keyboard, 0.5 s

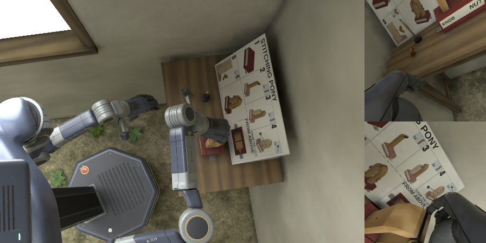R 112 1130 151, 5 96 -29, 99 0 14, 29, tips 19 15 125, 19 74 126, 6 45 63, -10 43 56, -22 41 51. L -162 1335 271, 1 100 0, -90 1 -43, 96, tips 15 12 123, 21 -106 124, 4 -103 125, -13 -105 122, -28 -104 102. Base. Camera 2169, 0 98 18, 100 0 0

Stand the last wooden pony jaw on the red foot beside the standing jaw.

R> x15 L> x24 index -3 0 0 middle 2 48 -51 ring 2 59 -55 little 7 64 -42
